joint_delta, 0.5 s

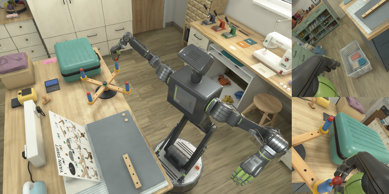R joints 128 129 -76 93 65 -94 -4, 105 -728 191, 2 -1 -100, 70 -71 2, 14, tips 14 32 125, 24 61 126, 6 60 125, -11 43 56, -22 42 51. L joints 126 129 -81 127 101 -97 -9, 199 473 206, 0 1 -100, -98 17 0, 96, tips 15 12 123, 21 -106 124, 4 -106 125, -13 -107 122, -28 -104 102. Torso joints 455. Base. Camera 814 460 1150, -46 -52 -72, -75 66 0

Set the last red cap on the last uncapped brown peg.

R510517486512501518500487t502512497i499492498m500496498r500500500l501500500 B500500500
